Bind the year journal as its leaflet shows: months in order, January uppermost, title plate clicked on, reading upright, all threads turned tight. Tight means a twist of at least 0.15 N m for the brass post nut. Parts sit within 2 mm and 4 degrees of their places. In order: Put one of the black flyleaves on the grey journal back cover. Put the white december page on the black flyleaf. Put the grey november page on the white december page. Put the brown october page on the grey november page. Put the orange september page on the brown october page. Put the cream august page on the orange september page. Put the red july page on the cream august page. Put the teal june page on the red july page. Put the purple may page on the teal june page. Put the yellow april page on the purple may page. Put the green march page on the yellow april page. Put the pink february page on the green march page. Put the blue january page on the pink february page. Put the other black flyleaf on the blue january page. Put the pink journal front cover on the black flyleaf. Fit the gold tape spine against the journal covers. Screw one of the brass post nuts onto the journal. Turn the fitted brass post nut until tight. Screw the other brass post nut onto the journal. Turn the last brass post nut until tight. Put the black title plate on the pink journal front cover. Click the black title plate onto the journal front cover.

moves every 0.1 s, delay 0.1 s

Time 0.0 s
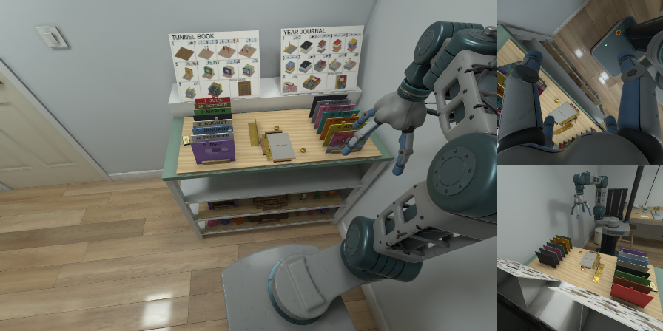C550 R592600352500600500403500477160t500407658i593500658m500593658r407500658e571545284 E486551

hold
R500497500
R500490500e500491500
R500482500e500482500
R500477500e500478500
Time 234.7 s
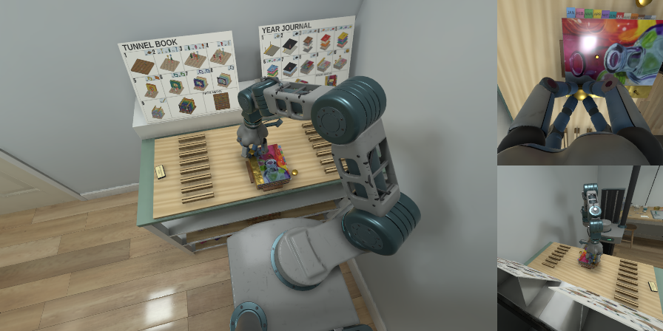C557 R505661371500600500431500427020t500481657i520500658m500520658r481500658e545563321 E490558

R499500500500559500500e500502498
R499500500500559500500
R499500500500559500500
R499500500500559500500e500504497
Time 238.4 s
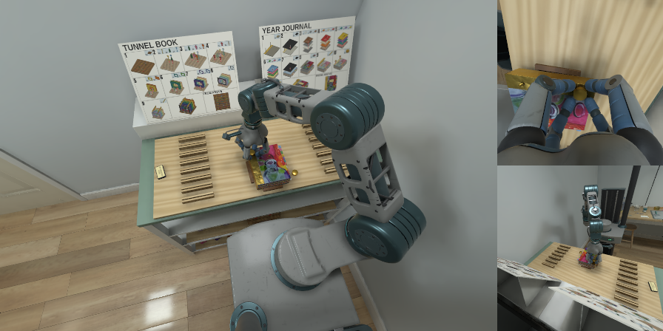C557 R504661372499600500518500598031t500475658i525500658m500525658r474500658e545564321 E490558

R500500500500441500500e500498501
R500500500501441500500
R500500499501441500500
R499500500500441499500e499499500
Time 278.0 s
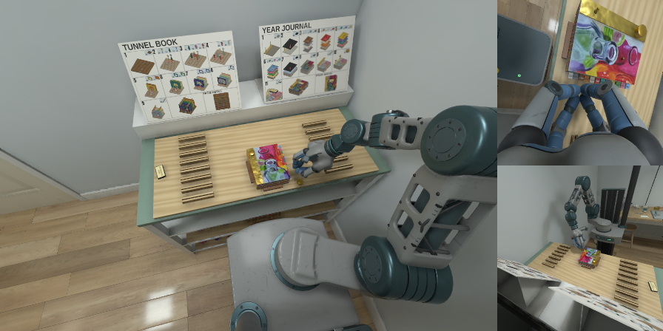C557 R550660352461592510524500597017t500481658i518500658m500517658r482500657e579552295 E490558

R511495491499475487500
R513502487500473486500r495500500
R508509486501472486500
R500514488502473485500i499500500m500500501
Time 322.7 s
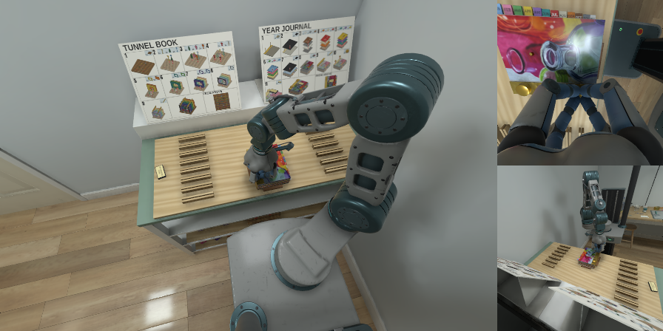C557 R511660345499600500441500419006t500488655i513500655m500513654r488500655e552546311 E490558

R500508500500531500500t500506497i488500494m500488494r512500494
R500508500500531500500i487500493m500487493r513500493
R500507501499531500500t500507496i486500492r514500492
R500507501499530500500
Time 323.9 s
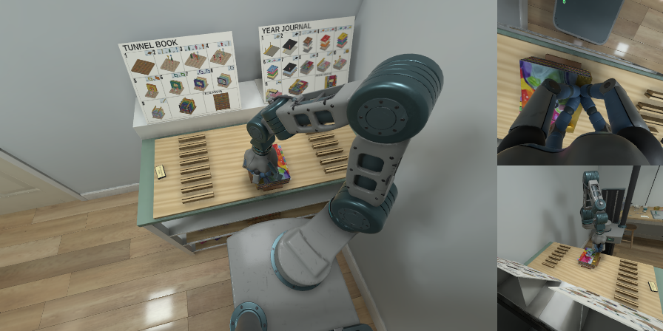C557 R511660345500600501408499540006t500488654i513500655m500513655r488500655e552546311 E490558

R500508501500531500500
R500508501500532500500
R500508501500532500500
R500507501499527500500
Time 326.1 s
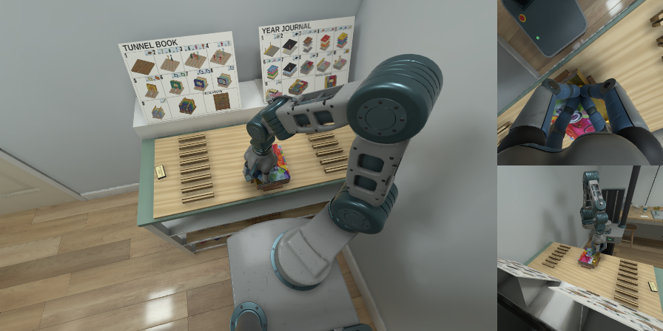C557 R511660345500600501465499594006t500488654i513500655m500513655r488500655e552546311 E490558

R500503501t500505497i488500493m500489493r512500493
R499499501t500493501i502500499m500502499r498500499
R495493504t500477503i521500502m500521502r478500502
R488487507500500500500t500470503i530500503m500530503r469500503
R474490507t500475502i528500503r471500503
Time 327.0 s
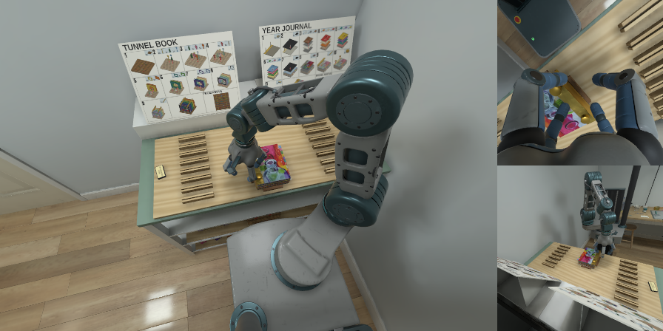C557 R493656349500600500464500593067t500457657i543500657m500543657r457500657e539549318 E490558

R448505505
R449506505500499501500
R449506505
R449506506e461517511
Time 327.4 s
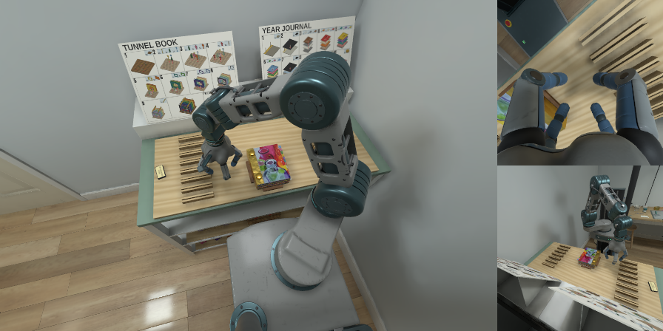C557 R470658352500600500463500593067t500457657i544500657m500543657r456500657e522554325 E490558

R449506505501499500500e462519510
R450507505
R450507505500499501500
R449508505500499501500
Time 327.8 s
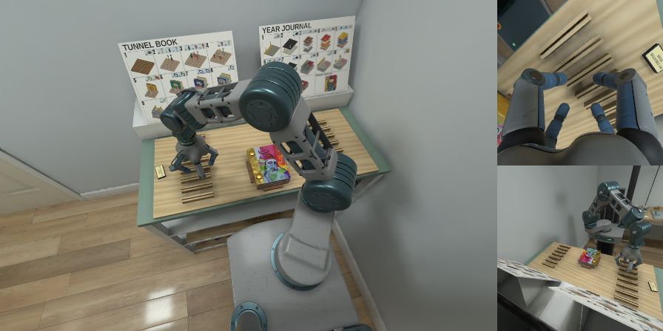C557 R449661354501600500462500592067t500457657i544500657m500543657r456500657e504563330 E490558

R450508505
R450509504501499501500
R451509504
R455509504500499501500
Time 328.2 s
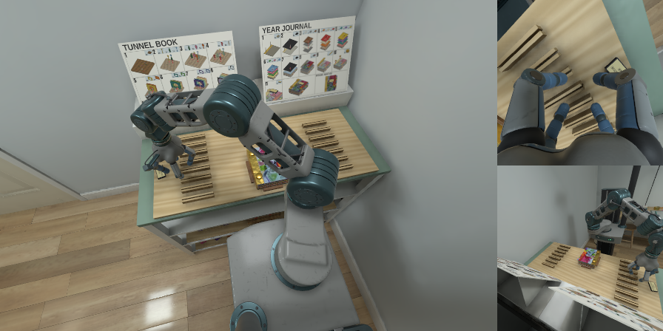C557 R427664357501600500461501592067t500457657i544500657m500543657r456500657e486572333 E490558

R461510504
R470511503501499501500
R478510502e483518500
R488506501e492512500
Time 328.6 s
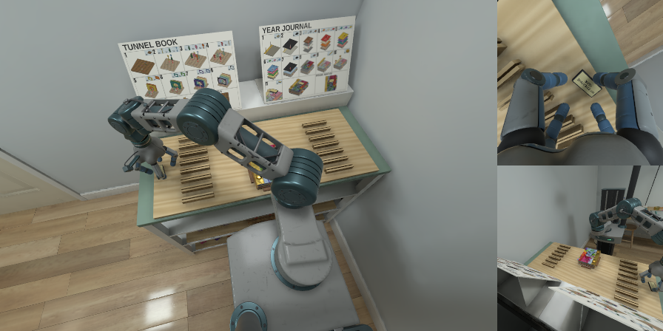C557 R412669358501600500460501591067t500457657i544500657m500543657r456500657e474581334 E490558

Re498503500
R500500500
hold
hold
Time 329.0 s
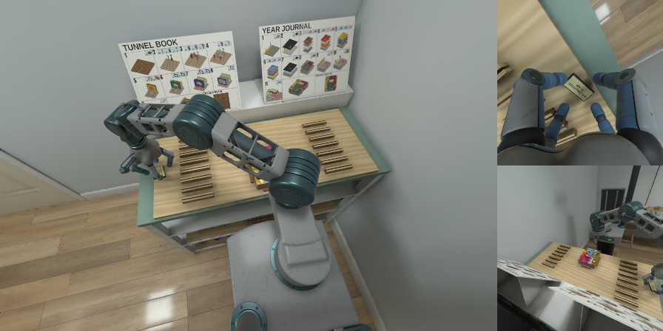C557 R410670358500600500460500591067t500457657i544500657m500543657r456500657e473582334 E490558

hold
R501505499500499500500
R502509498
R501509498499499500500
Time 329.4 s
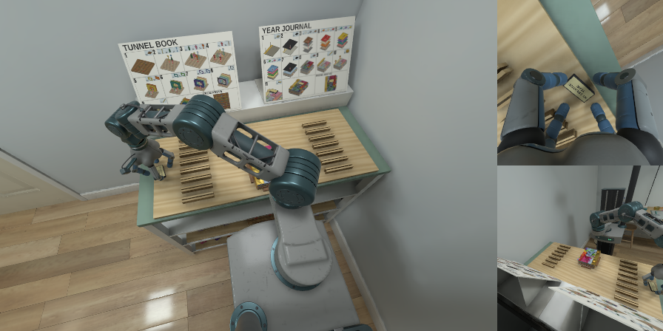C557 R410672358500600500459500591067t500457657i544500657m500543657r456500657e473582334 E490558

R501506499
R500504500
R500503500
hold
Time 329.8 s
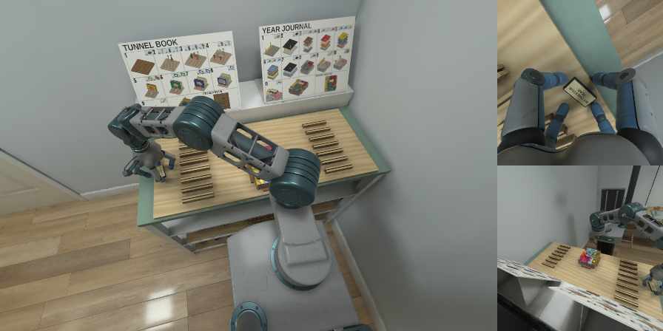C557 R410674358500600499458501591067t500457657i544500657m500543657r456500657e473583335 E490558

hold
Rm500501500
R500500500
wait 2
Rt500505500i495500500m500496500r505500500
hold
Rt500505500r505500500
Rt500505500i495500500m500496500r505500500
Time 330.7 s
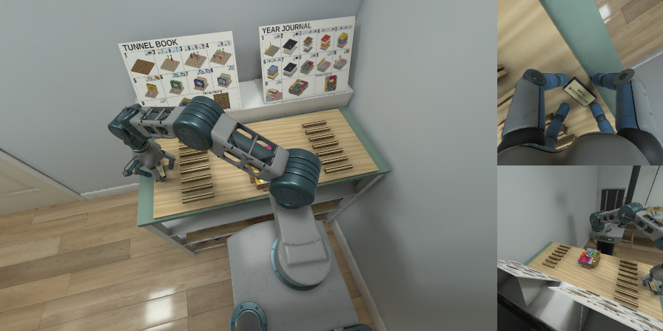C557 R410674358500600499458501591060t500461657i540500657m500540657r459500658e473583334 E490558

Rt500505500i495500500m500496500r505500500
Rt500501500m500496500r505500500
Rt500499500i495500500m500501500r505500500
Ri495500500r505500500
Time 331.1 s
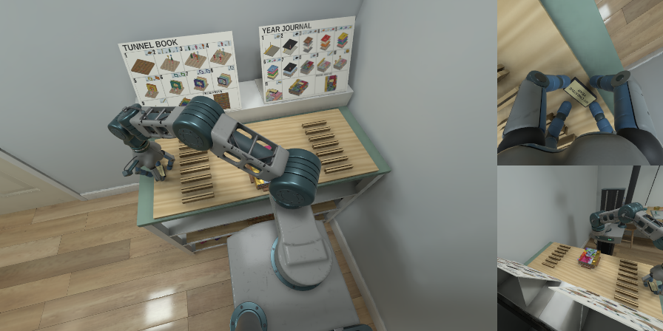C557 R410674358500600499458501591057t500463658i535500657m500539658r464500658e473583335 E490558

Rm500501500r505500500
Ri495500500r505500500
Ri495500500r505500500
Rr506500500
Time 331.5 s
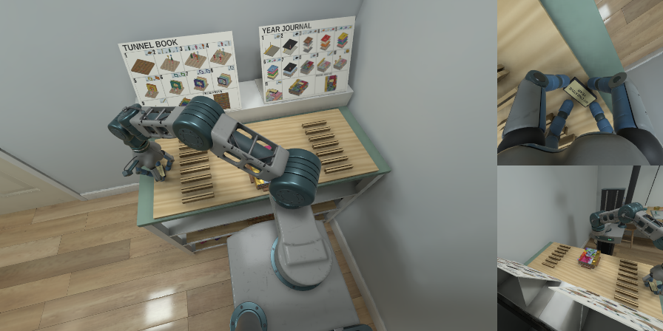C557 R410674358500600499458501591058t500462658i530500657m500540658r469500658e473583335 E490558

Ri495500500r506500500
Ri495500500r506500500
Rr507500499
Ri495500500r507500499
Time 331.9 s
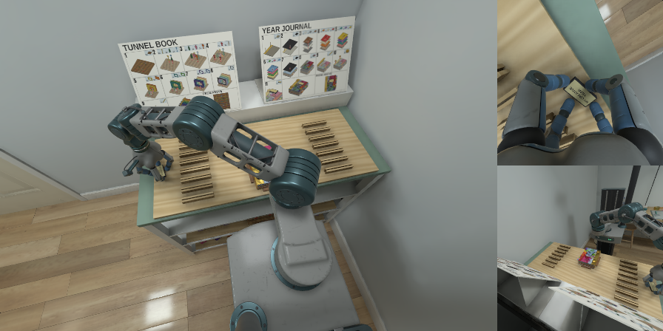C557 R410674358500600499458501591059t500462658i524500657m500540658r472500659e473583335 E490558

Ri495500500r507500499
Rt500502499i498500499m500498499r503500498
Rt500503499i497500498m500496499r505500498
hold
R502497501500498500500
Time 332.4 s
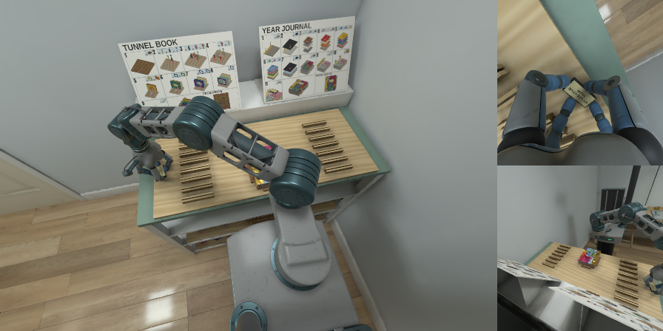C557 R410674358500600499458501591056t500463657i522500657m500539657r475500658e473583334 E490558

R505491502500495500500i498500499
R512483503500491500500
R522478504500487500500
R531477505500485500500
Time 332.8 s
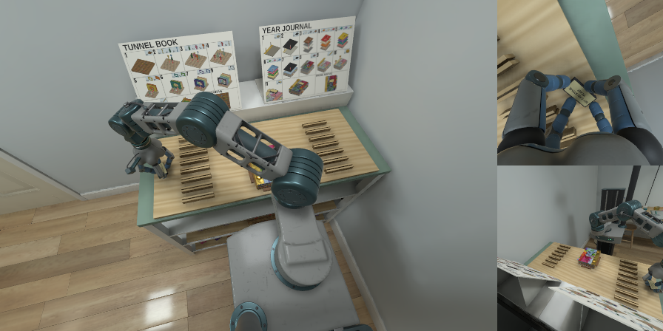C557 R415668359500600500447500585056t500463657i523500657m500539657r476500658e479578334 E490558

R537480504499485500500
R541483504499486500500
R543486503500486500500
R544489503500487499500
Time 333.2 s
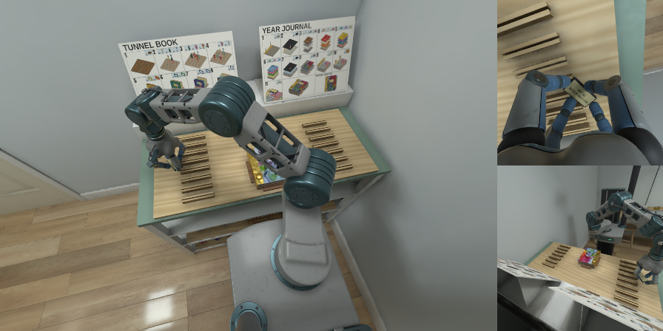C557 R432660360499600500430500571056t500463657i523500657m500538657r476500658e494568334 E490558

R544490503500487499500
R544491503499488499500e537487496
R544492503499488499500t500501500i498500500
R543493504500488500500t500503501i498500501m500497501r503500501
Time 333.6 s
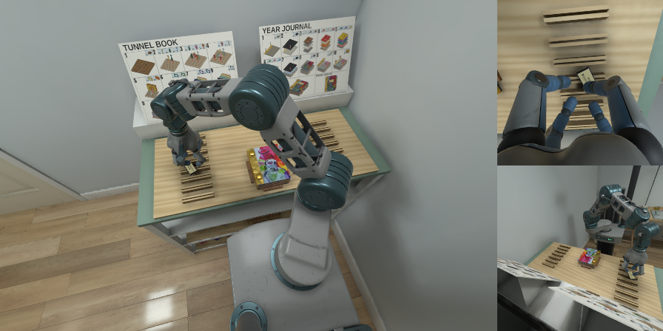C557 R451656361500600500418500557052t500465657i521500656m500536657r479500657e510562331 E490558

R526496503500492500500i497500501m500497501r503500501
R510498501t500504501i497500501m500497501r503500501
Rt500505500i496500500m500495500r505500500
Rt500506500i495500500m500495500r505500500
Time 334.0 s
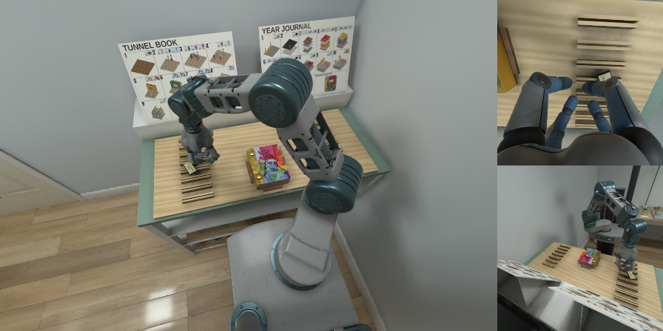C557 R458655362500600500414500550044t500469658i517500657m500533658r483500658e516559330 E490558

R501500500500500500500t500506500i495500500m500495500r505500500
R500500500t500506500i495500500m500495500r505500500
Rt500506500i495500500m500495500r505500500
Rt500506500i495500500m500495500r505500500
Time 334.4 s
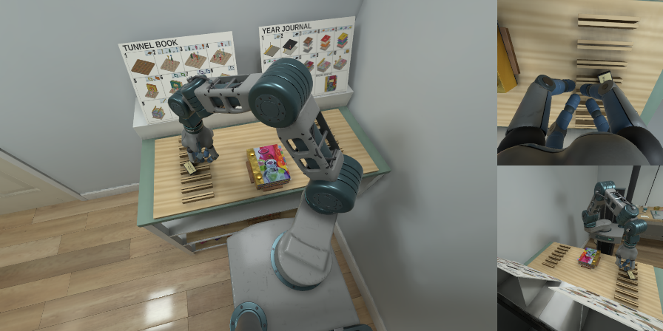C557 R458655362500600500414500550031t500477658i512500657m500527658r489500658e515559330 E490558

Rt500506500i495500500m500495500r505500500
Rt500506500i495500500m500495500r504500500
Rt500506500m500495500
Rt500506500m500495500
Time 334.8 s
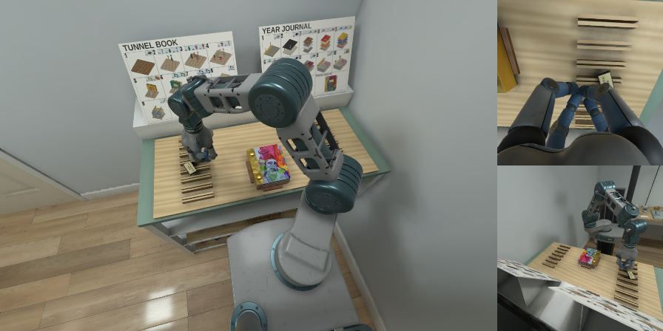C557 R458655362500600500414500550018t500484658i508500658m500521658r492500659e515559330 E490558

Rt500506500m500495500r503500499
Rt500507499m500495500
R499500500500501500500t500495499i511500499m500501500r489500499
R495502499500504500500t500482499i523500499m500514500r477500499
